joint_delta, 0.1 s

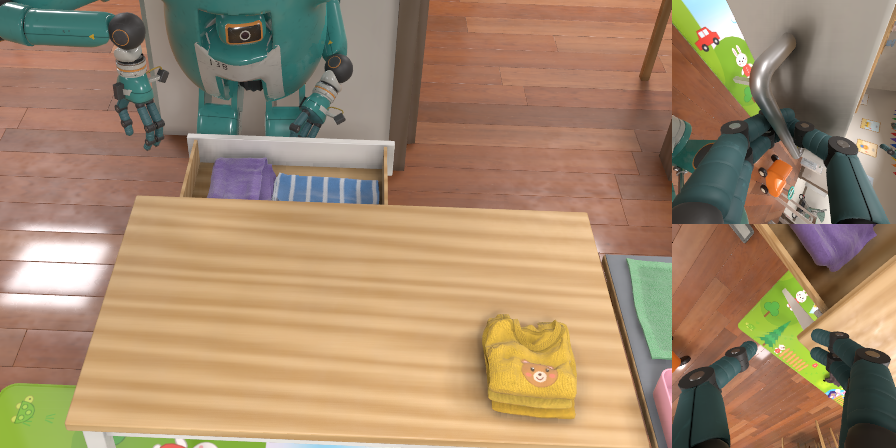R joints 88 71 -56 133 83 -93 32, 403 -179 887, 13 0 -99, 64 77 9, 59, tips 0 -39 145, 12 38 146, -12 38 147. L joints -49 -7 -9 136 -116 41 -87, 183 127 696, 71 -45 -54, 45 -30 84, 0, tips 0 7 143, 12 3 141, -12 1 145. Torso joints 410. Base. Camera 1845 270 1993, -73 -1 -68, -4 100 2

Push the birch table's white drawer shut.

R503501502501502498501501t500500500i500500500m500500500 L509511500504491495521500t500478487i500511493m500522486 T499 B500500500
